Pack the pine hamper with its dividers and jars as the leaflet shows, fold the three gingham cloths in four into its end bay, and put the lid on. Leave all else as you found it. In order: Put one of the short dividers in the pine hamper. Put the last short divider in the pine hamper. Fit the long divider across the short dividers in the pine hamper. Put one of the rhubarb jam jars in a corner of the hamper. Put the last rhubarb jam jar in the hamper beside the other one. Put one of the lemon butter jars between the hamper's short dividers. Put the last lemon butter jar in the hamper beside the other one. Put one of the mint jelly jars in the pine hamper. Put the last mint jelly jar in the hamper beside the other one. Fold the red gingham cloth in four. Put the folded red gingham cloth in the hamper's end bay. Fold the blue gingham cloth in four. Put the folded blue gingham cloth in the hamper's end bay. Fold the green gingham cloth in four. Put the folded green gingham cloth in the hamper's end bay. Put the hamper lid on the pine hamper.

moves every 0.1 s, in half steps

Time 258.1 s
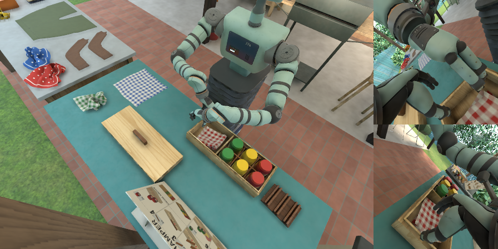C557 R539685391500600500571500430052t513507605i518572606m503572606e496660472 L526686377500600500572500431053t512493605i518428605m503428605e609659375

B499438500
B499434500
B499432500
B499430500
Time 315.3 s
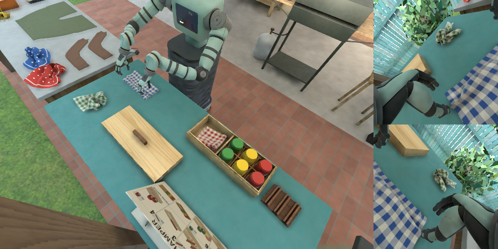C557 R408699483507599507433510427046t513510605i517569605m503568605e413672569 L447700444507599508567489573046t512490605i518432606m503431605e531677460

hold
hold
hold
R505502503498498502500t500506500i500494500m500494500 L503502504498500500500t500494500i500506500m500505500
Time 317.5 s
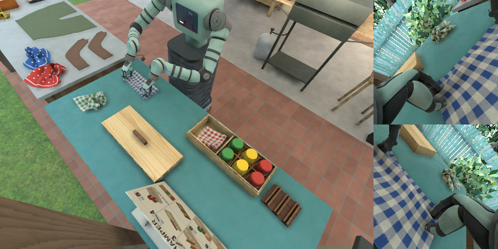C557 R412713485500600500438500421019t513524605i517555605m503556605e416679578 L449713448500600500568500574019t513477605i518445605m503444605e539683463

R502498502t500506500i500496500m500495500 Lt500495500i500506500m500505500
Rt500506500i500495500m500495500 L502498502t500495500m500505500
Rt500506500i500494500m500495500 Lt500495500i500505500m500505500
Rt500505500m500495500 Lt500495500i500506500m500505500
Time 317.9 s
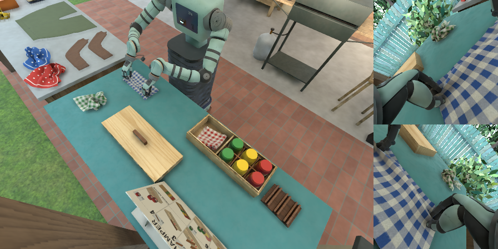C557 R412713485500600500438500421008t513530605i517549606m503550605e416679578 L449714448500600500568500574009t513472605i518451606m503450605e539683463

R502496502t500505500i500494500m500495500 Lt500495500i500506500m500505500
Rt500506500i500494500m500494500 Lt500495500i500506500m500505500
Rt500506500i500493499m500494500 Lt500494500i500507499m500506500
Rt500507499i500493498m500494500 Lt500493500i500507498m500506500
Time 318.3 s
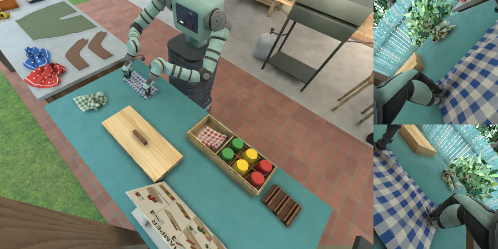C557 R412713486500600500438500421000t513533606i518545606m503544606e416679578 L449713448500600500568500574000t513468606i518456606m503455606e539683463

Rt500506499m501493499 Lt500491499m500506500
Rt500510497i499493498m501497498 Lt500492497m500503498
Rt501517495i499489496m501495497 Lt501485495i499510496m501506497
Rt501521493i498486494m500494496 Lt501480494i498513495m501507497
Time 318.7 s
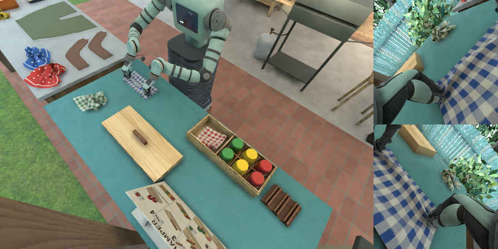C557 R412713486500600500438500421000t513533606i518544606m504543606e416679578 L449713448500600500568500574000t513468606i519457606m503458606e539683463

Lt501479493m501507497
hold
R502498502i495490496m501493497
R503498504
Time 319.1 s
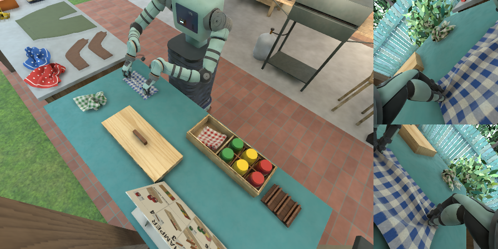C557 R412713486500600500438500421000t511536606i520542605m502543606e416679578 L449713448500600500568500574000t514467606i522458605m504460606e539683463

R503500506 L502498502
R503500506i498488495
R505498505 L502500502
R505500505
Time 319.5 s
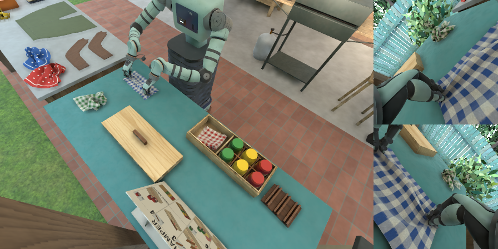C557 R413713486500600500438500421000t512535606i522539605m502543607e417679578 L449713448500600500568500574000t514467606i522458605m504460606e539683463

Ri495492496
hold
Ri495491496
hold
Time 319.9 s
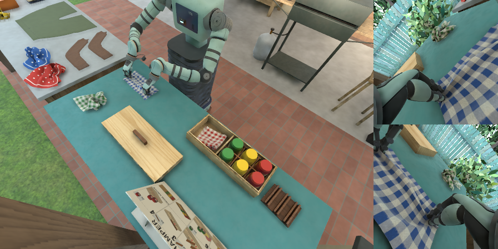C557 R413713487500600500438500421000t511536605i521540605m502543607e417679578 L449713448500600500568500574000t514467606i522458605m504460606e539683463

L502498502
hold
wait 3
R501496504496502503500 L502496500496500503500
R501490504493502505500 L502490500493500505500
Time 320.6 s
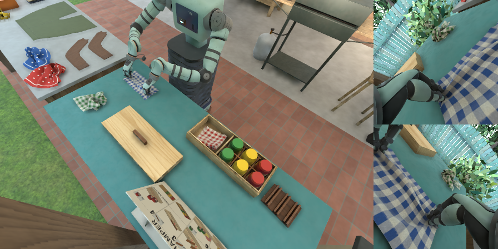C557 R413713487499600499438499422000t511536605i521540605m502543607e417680579 L449713448499600499568501574000t514467606i522458605m504460605e539683463

R500482502489504508500 L502484502489500510500
R500478502485504512500 L502478500486500514500
R498476500482504517500 L500476498482502517500
R495476495478506519500 L499478496478500519500
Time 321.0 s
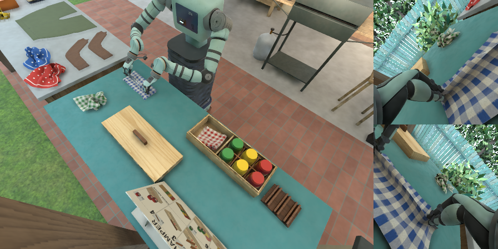C557 R412709486490599488436485424000t511536605i521540605m502543607e418681582 L449709448490599489567515572000t514466606i522458605m504461605e543684463

R493480493476506519500e502506512 L497480494477500521500
R493482493476506519500e501504510 L497480494477500521500e517500494
R493484495482504517500 L497484496482500517500
R497488496487502512500 L500488498489500510500
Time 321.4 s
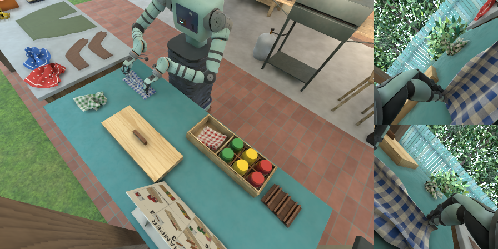C557 R410705484477594474437465431000t511536605i521540605m502543607e418682584 L447705446476593473563536568000t514466606i522459605m504461605e546685463

R500492498 L500494500495500505500
L500496502
hold
hold
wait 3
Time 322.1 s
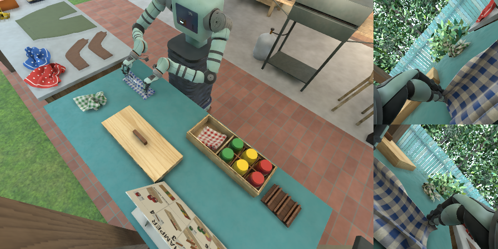C557 R410705483474592471437461432000t511536605i521540605m502543607e419683584 L447705446474592471563539568000t514466606i522459605m504461605e547685463

R503500504 L502500500
R503504504 L504504501
R503508506500500502500 L504508501
R505510505 L505510503
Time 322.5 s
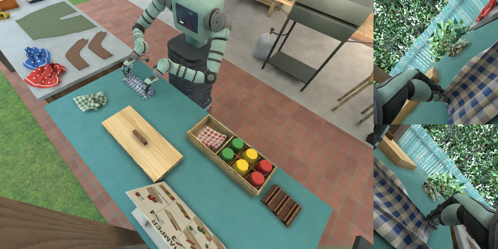C557 R410707484474592471438461432000t511536605i521540605m502543607e419683585 L447707446474592471563539568000t514466606i522459605m504461605e547685463

R507512507 L507512505
R507512509 L507512505
R507510509502500498500 L507510505502500500500
R509510509504500497500 L509508507504500497500
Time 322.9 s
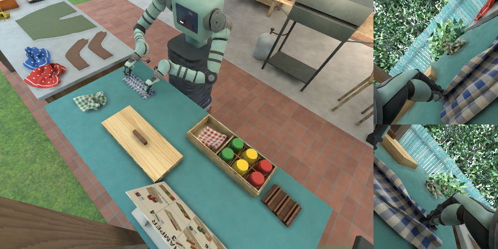C557 R412710486474593472437462432000t511536605i521540605m502543607e420685587 L449710447474593472563538568000t514466606i522459605m504461605e549687464

R509508509504500497500 L509508509503500495500
R508508511504500497500 L509508509504500497500
R505506509 L507504507502500498500
R505502505502500498500 L505502505502500498500
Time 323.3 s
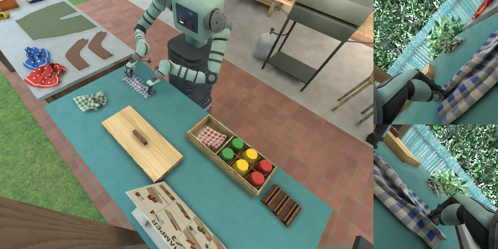C557 R413712487476594474437465431000t511536605i521540605m502543607e421685588 L450712449476594474564535569000t514466606i522459605m504460605e549687465

hold
hold
hold
R500498500502500500500 L502496500
R498496498 L499496496502500498500
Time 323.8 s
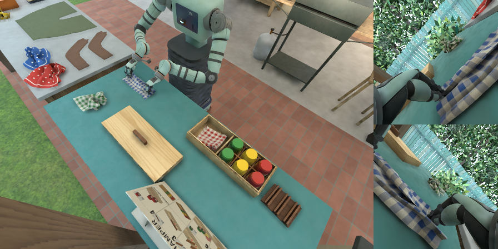C557 R413712487477594475436466431000t511536605i521540605m502543607e421686587 L450712449477594475564534569000t514466606i522459605m504460605e549687465

R493494495504500497500 L495496493505500495500
R491494491505500495500 L493494491507500495500
R488496489509500491500 L492496489509500493500e480486487
R488496489511500488500 L492498489511500488500e476484487
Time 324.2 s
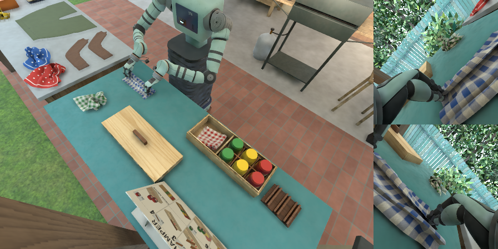C557 R411712485482596480435473429000t511536605i521540605m502543607e420684584 L448712447482596481565526571000t514466606i522459605m504460605e546686464

R490496489515500488500 L492498489512500486500e473484492
R490498489516500486500 L493498491514500486500e473486492
R493498493513500488500 L495496493513500490500
R495498497507500493500 L497498494509500493500
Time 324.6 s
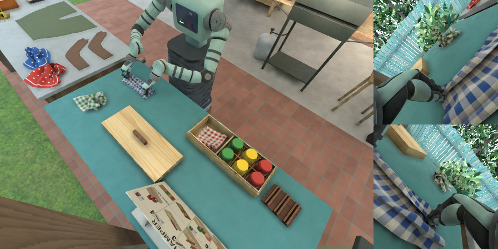C557 R409712483490599490433486427000t511536605i521540605m502543607e419682578 L447712445490599490567514573000t514466606i522459605m504460605e541683462

R498496498503500495500
hold
hold
hold
R500492502 L502492500
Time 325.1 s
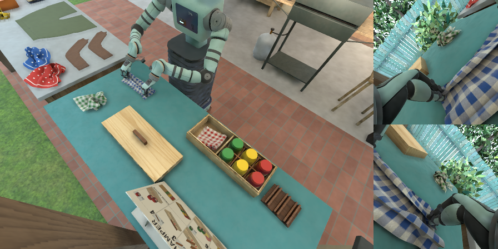C557 R409712483492599491433488427000t511536605i521540605m502543607e418681578 L447712445492599491567512573000t514466606i522459605m504460605e541683462

R500488502 L502488500
R500480502498500502500 L502480502498500500500
R500472500e492490497 L502472502496500503500
R500468500498500502500e491488495 L502468502
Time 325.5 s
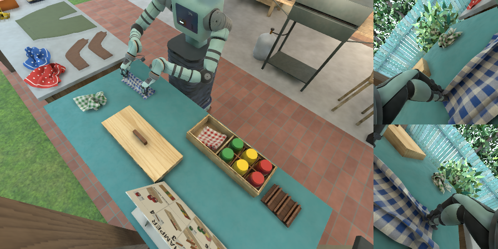C557 R409709483491599490433487427000t511536605i521540605m502543607e417680577 L447708445491599490567513573000t514466606i522459605m504460605e540682461

R500466500498500502500e493490495 L502466500
R498460498498500502500e493490491 L500460498498500500500
R495454497e490486487 L499452496
R493446495 L497446496
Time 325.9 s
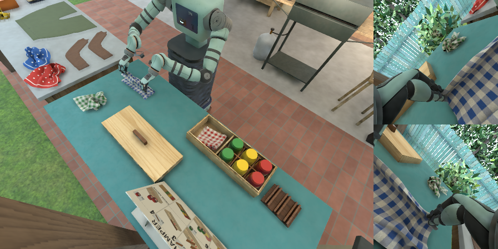C557 R408700482490599489433485427000t511536605i521540605m502543607e416678576 L447700445490599489567515573000t514466606i522459605m504460605e539680460

R493442493 L495442495
R493440493 L495440493
R493440493 L495440493
R493438491 L495440493
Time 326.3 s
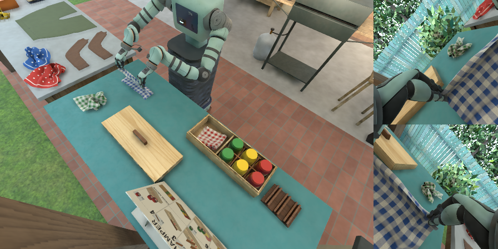C557 R407690480490599489433485427000t511536605i521540605m502543607e414674571 L445689443490599489567515573000t514466606i522459605m504460605e534677459

R493438491 L495438493e476472487
R491438491 L493438491
R488436489 L490438487
R486436488 L490436485
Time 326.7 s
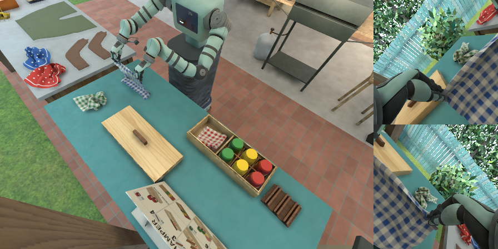C557 R404675477490599489433485427000t511536605i521540605m502543607e412668565 L443675441490599489567514573000t514466606i522459605m504460605e528671456

R486434486 L488434485
R486434486e488458471 L486434486
R486434486e488456473 L488434484
R486436486 L488436484
